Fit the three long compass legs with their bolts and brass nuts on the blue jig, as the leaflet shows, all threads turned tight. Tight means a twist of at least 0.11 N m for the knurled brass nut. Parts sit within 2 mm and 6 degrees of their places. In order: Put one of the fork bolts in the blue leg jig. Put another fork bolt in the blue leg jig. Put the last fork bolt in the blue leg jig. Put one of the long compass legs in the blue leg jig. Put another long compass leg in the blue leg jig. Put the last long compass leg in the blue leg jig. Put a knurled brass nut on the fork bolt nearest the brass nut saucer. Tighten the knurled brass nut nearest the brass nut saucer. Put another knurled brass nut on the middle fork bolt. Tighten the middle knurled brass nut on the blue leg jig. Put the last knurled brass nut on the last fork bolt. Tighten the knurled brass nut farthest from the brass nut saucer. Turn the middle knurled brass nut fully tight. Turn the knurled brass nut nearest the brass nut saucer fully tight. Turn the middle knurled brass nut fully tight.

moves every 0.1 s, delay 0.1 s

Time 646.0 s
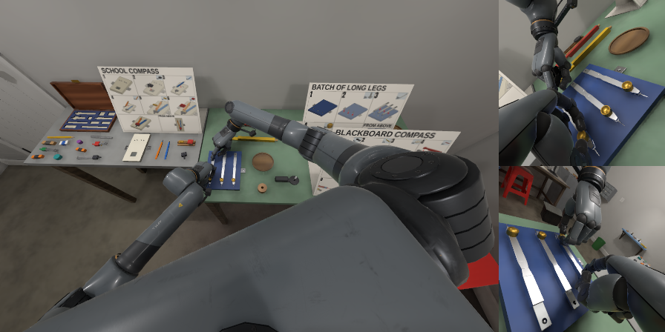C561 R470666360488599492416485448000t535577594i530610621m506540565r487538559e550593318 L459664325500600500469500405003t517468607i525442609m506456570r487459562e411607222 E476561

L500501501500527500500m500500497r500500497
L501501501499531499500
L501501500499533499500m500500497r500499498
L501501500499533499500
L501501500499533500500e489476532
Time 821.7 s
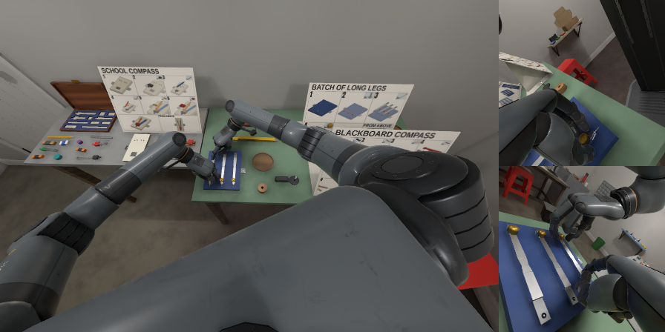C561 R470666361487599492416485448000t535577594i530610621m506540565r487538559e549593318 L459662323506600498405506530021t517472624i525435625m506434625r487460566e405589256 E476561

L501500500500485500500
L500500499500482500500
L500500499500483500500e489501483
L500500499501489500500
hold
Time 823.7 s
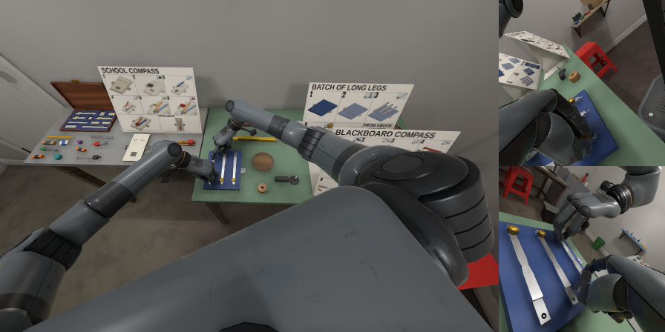C561 R470666361487599493416485448000t535577594i530610621m506540565r487538559e549593318 L459662323506600500400506503004t517464623i524444624m506442624r487460561e400590248 E476561

Li499514494m500514493
Lr500499498
hold
hold
Lr500499499
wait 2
L500499502500501500500
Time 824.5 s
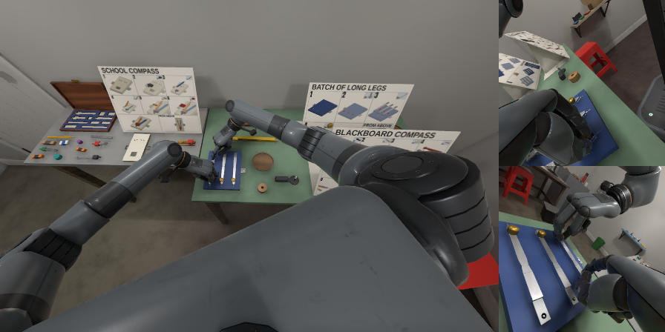C561 R470666361487599493416485448000t535577594i530610621m506540565r487538559e549593318 L459662323506600500400506503004t517464623i524444624m506442624r487458557e400590248 E476561

L500499502500503500500
L500499502500504500500
L500499502500504500500
L500499502500504500500
L500499502500503500500
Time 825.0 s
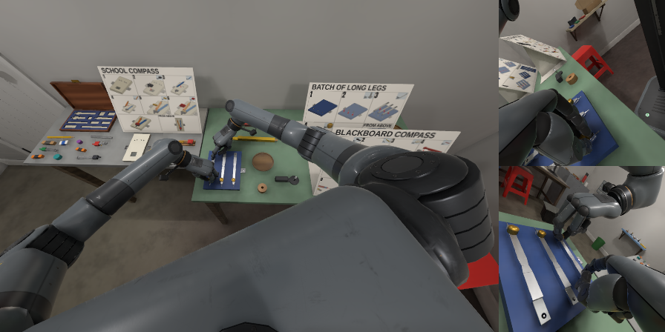C561 R470666361487599493416485448000t535577594i530610621m506540565r487538559e549593318 L459662323506600499401506509004t517463623i524444624m506442624r487458557e401590250 E476561

L500499501500502500500
hold
hold
L501499501501502500500t502480493i499511496m500511495r500499499
L501499501501503500500t502478491i499512495m500513494
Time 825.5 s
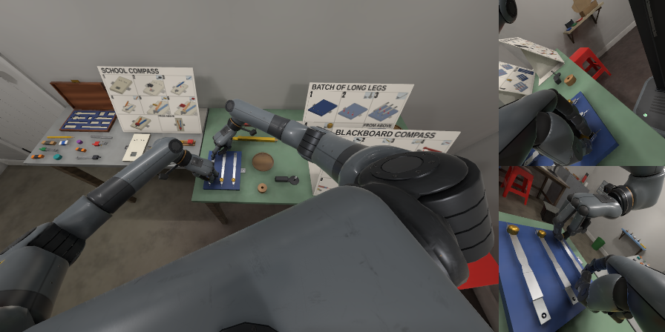C561 R470666361487599493416485448000t535577594i530610621m506540565r487538559e549593318 L459662323506600499401506512004t517464623i524444625m506442624r487458557e401590251 E476561

L500500501500504500500t503474489i499514494m500514493
L500500501500504500500t503473488i499515494
L500499501500504500500
L500499501500503500500
L500500501500502500500t503476489i499514494m500512493
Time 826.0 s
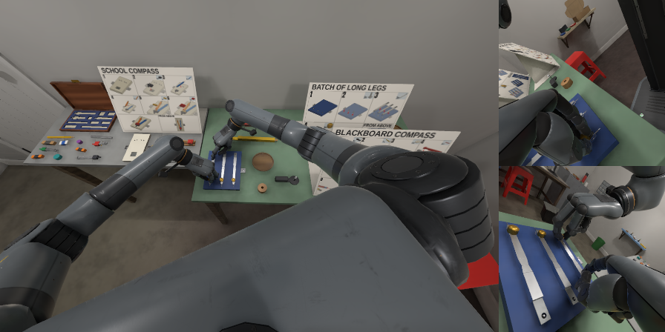C561 R470666361487599493416485448000t535577594i530610621m506540565r487538559e549593318 L459662323506600499402506519004t516464623i524443625m506443624r486457556e402589253 E476561

Lt503475489i499515494m500513493
Lt504473488
hold
Li499516493
L500500501500502500500
L500500501500503500500
L500500501500504500500
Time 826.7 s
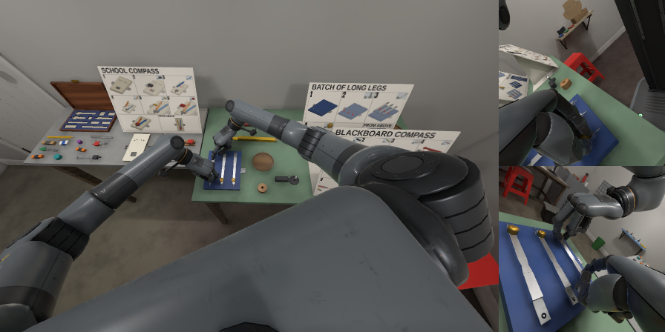C561 R470666361487599493416485448000t535577594i530610621m506540565r487538559e549593318 L459662323506600499403506522004t517463623i524443625m506443624r486457556e403589254 E476561

L500500501500504500500
L500499501500504500500
L500499501500503500500
L500500500500502500500
hold
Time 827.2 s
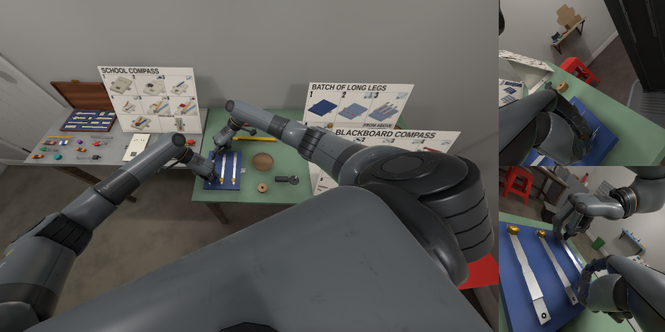C561 R470666361487599492416485448000t535577594i530610621m506540565r487538559e549593318 L459662323506600498404507527004t517463623i524443625m506443624r486457556e404589256 E476561

Lt502476490i499515494m500512494
Lt502475489
Lt502474488i499516493m500513493
L500500500500502500500
L500500501500503500500t501476490i499515494m500512494
L500500501500504500500t502474488i499516493m500513493
